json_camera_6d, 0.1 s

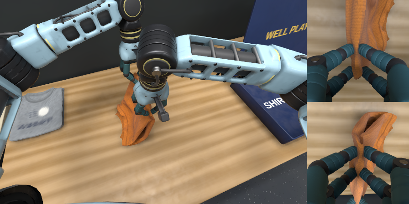R -14 13 454, -9 44 89, -94 26 -23, 2, tips 19 -6 131, 19 12 131, -19 9 132, -19 -8 133. L -59 -85 525, 2 71 70, -94 26 -23, 1, tips 19 6 131, 19 -11 132, -19 -11 131, -19 11 131. Base. Head 6 54. Camera 1357, 0 -58 -81
{"right": {"position": [-0.014, 0.013, 0.454], "rotation": [0.336, 0.857, -0.391, -0.937, 0.263, -0.228], "gripper": 0.002, "thumb": [0.019, -0.006, 0.131], "index": [0.019, 0.012, 0.131], "middle": [-0.019, 0.009, 0.132], "ring": [-0.019, -0.008, 0.133]}, "left": {"position": [-0.059, -0.085, 0.525], "rotation": [0.347, 0.651, -0.675, -0.938, 0.259, -0.231], "gripper": 0.001, "thumb": [0.019, 0.006, 0.131], "index": [0.019, -0.011, 0.132], "middle": [-0.019, -0.011, 0.131], "ring": [-0.019, 0.011, 0.131]}, "base": [0.000, 0.000, 0.000], "head": [0.100, 0.949]}

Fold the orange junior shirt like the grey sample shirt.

{"right": {"position": [-0.014, 0.012, 0.453], "rotation": [0.336, 0.857, -0.392, -0.938, 0.264, -0.227], "gripper": 0.000, "thumb": [0.018, 0.022, 0.111], "index": [0.019, -0.029, 0.100], "middle": [-0.019, -0.034, 0.097], "ring": [-0.019, 0.034, 0.097]}, "left": {"position": [-0.059, -0.087, 0.524], "rotation": [0.346, 0.651, -0.675, -0.938, 0.259, -0.231], "gripper": 0.000, "thumb": [0.018, -0.009, 0.123], "index": [0.019, 0.014, 0.119], "middle": [-0.019, 0.011, 0.120], "ring": [-0.019, -0.009, 0.121]}, "base": [0.000, 0.000, 0.000], "head": [0.100, 0.947]}
